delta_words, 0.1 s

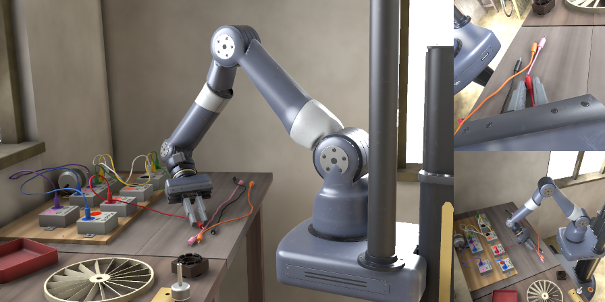R -86 441 1328, 27 61 -74, -94 1 -33, 17. Base. Camera 458, -1 20 98, 100 4 0

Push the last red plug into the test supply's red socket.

R right 1 down 1 tipaway 0 close 17 B500500500
